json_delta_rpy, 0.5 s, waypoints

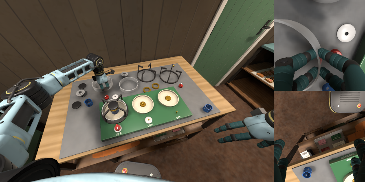R 274 -348 219, -1 0 -100, 0 100 0, 112, tips 19 -66 131, 19 66 131, -19 66 131, -19 -66 131. L 573 286 75, 1 0 -100, -82 -57 -1, 0, tips 19 3 130, 19 -8 130, -19 -7 130, -19 5 130. Base. Camera 130 9 611, 63 7 -77, 11 -99 0

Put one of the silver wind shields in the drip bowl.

{"right": {"position": {"x": -0.4, "y": -0.3, "z": 0.0}, "rotation": {"roll": -0.2, "pitch": -0.3, "yaw": 0.0}, "index": {"index_x": 0.0, "index_y": -0.1, "index_z": 0.0}, "middle": {"middle_x": 0.0, "middle_y": -0.1, "middle_z": 0.0}, "ring": {"ring_x": 0.0, "ring_y": 0.1, "ring_z": 0.0}}, "left": {"position": {"x": -54.2, "y": -87.4, "z": 82.0}, "rotation": {"roll": 1.7, "pitch": -2.1, "yaw": -20.0}, "thumb": {"thumb_x": -0.3, "thumb_y": -24.9, "thumb_z": -17.0}, "index": {"index_x": 0.0, "index_y": 39.2, "index_z": -31.1}, "middle": {"middle_x": 0.0, "middle_y": 37.9, "middle_z": -31.0}, "ring": {"ring_x": 0.0, "ring_y": -35.7, "ring_z": -29.8}}, "base": {"forward": -0.1, "left": 0.2, "turn_left": 0.0}}
